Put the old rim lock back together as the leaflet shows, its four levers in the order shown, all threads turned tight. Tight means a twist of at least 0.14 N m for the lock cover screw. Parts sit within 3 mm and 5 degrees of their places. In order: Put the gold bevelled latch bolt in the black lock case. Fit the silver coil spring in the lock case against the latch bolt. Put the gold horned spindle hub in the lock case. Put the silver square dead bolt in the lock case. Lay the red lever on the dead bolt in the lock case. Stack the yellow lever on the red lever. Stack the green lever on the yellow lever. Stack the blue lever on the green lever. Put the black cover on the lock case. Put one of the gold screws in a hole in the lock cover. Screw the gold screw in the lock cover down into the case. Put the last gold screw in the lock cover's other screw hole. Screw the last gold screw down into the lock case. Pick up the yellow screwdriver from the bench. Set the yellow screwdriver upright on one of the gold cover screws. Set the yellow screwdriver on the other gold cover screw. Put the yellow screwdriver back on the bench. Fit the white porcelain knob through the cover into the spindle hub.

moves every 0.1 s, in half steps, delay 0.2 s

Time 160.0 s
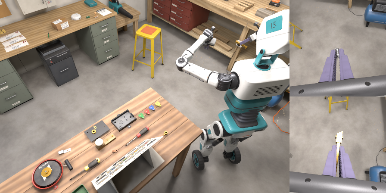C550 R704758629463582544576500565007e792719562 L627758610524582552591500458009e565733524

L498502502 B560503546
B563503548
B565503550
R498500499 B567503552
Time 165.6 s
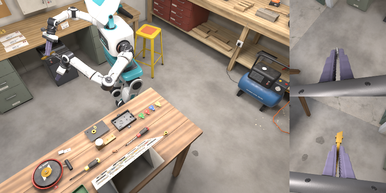C550 R294758561473582449412500548007e321719662 L339758496443582504507500600009e444733466

B569506581
B568505579
B565505576
B562504573
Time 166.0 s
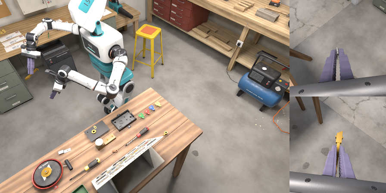C550 R285758505486582444403500524007e286719610 L345758453444582490482500598009e453733450

B559504569
B555503565
B551503559
B546502554
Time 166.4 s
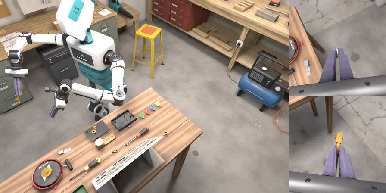C550 R289758456499582443400500503007e268719559 L359758418447582478461500592009e464733439

R499498503 B541502548
B535501542
B530501535
L499498503 B524501528
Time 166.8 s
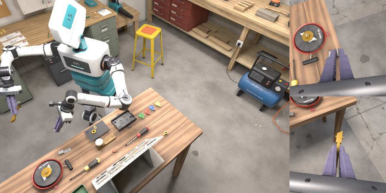C550 R298758421508582443401500487007e261719522 L373759394451582470447500585009e474733432

B518500520
R499498503 B511500513
L496498501 B505500506
B501500506
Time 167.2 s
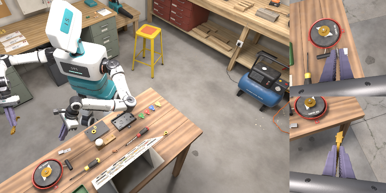C550 R305758404512582444402500479007e260719505 L382759384454582466441500580009e478733430

B500500512
R500500500500502500500 B500500523
R502500499 L504502499 B500500534
R504500499 B500500544
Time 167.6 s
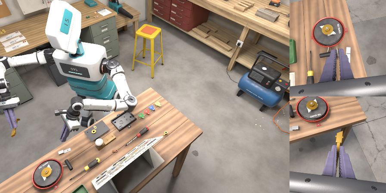C550 R309758400514582444403500475007e261719500 L387758383456582464437500578009e481733433

L503500501 B500500553
B500500560
B500500566
R502498500 B500500572
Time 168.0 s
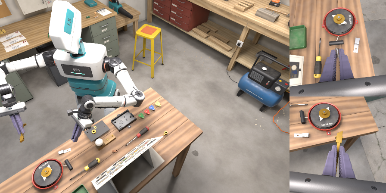C550 R327758390521582447407500463007e267719480 L407758383461582458428500569009e495733448

L502500500 B500500576
B500500578
B500500579
B500500578
